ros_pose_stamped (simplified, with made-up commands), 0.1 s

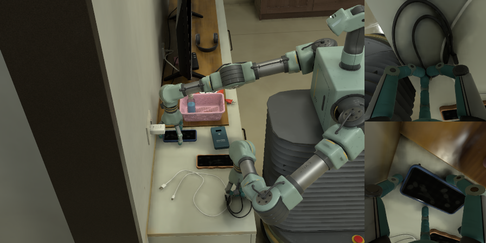R 665 -237 15, 0 0 -100, -100 0 0, 100, tips 0 -60 147, 49 28 147, -50 29 147. L 387 120 2, 0 0 -100, 97 24 0, 5, tips 0 12 132, 7 -5 132, -8 -6 131. Base. Camera 507 1217 1280, 6 -77 -63, -100 -2 -7
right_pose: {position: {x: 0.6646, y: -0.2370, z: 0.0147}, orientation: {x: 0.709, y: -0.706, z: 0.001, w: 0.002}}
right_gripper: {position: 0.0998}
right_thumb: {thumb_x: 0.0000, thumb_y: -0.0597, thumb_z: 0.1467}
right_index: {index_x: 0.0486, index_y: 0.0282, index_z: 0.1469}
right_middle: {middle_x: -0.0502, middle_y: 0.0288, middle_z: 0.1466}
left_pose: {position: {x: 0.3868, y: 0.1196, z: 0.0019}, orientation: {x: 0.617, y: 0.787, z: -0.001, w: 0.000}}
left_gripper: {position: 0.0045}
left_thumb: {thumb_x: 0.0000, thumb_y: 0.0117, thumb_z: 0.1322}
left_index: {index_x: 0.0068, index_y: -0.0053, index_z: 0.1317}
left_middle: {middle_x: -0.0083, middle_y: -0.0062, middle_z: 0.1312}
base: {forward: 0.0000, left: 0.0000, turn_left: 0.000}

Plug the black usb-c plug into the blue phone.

right_pose: {position: {x: 0.6649, y: -0.2370, z: 0.0135}, orientation: {x: 0.708, y: -0.706, z: 0.001, w: 0.000}}
right_gripper: {position: 0.0912}
right_thumb: {thumb_x: 0.0000, thumb_y: -0.0594, thumb_z: 0.1467}
right_index: {index_x: 0.0396, index_y: 0.0242, index_z: 0.1459}
right_middle: {middle_x: -0.0402, middle_y: 0.0238, middle_z: 0.1466}
left_pose: {position: {x: 0.3869, y: 0.1194, z: 0.0021}, orientation: {x: 0.617, y: 0.787, z: -0.001, w: 0.000}}
left_gripper: {position: 0.0000}
left_thumb: {thumb_x: 0.0000, thumb_y: 0.0088, thumb_z: 0.1306}
left_index: {index_x: 0.0043, index_y: -0.0027, index_z: 0.1289}
left_middle: {middle_x: -0.0066, middle_y: -0.0043, middle_z: 0.1299}
base: {forward: -0.0001, left: 0.0000, turn_left: 0.000}
